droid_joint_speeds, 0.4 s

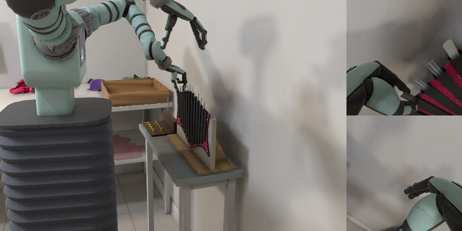R joints 134 113 -108 133 -114 85 -159, 359 -335 483, 0 0 -100, 100 0 0, 81, tips 13 -10 103, 18 89 104, 3 90 105. L joints 94 72 -116 126 49 -67 136, 451 250 235, 10 -6 -99, -96 -25 -8, 6, tips 13 -25 105, 13 -52 105, 5 -36 58. Torso joints 362. Base. Camera 201 -1249 581, 14 95 -29, 99 -15 0

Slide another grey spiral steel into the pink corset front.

[0.00, 0.00, 0.00, 0.00, 0.00, 0.00, 0.00, 0.00, 0.000, 0.000, 0.000, 0.000, 0.000, 0.000, 0.000, 0.000, 0.000, 0.03, 0.02, 0.00, 0.01, 0.03, 0.00, -0.02, 0.89, 0.000, 0.000, 0.000, 0.000, 0.000, 0.000, 0.000, 0.000, 0.006, 0.000, 0.000, 0.000, 0.000]
